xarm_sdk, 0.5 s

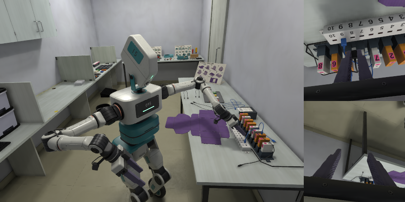R 427 -330 222, 33 47 -82, -82 57 0, 70. L 584 493 102, 53 45 -72, -64 77 1, 15. Base. Camera 914 -693 860, -66 63 -40, 70 71 -6
right.set_servo_cartesian([427.2, -329.8, 221.7, -179.8, 35.1, -124.6])
right.set_gripper_position(466)
left.set_servo_cartesian([584.3, 493.3, 102.5, 179.5, 43.7, -140.3])
left.set_gripper_position(98)
base.move(0.0, 0.0, 0.0)

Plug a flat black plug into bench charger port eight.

left.set_servo_cartesian([583.8, 494.8, 77.1, 180.4, 43.9, -139.6])
left.set_gripper_position(2)
base.move(0.1, 0.0, 0.0)
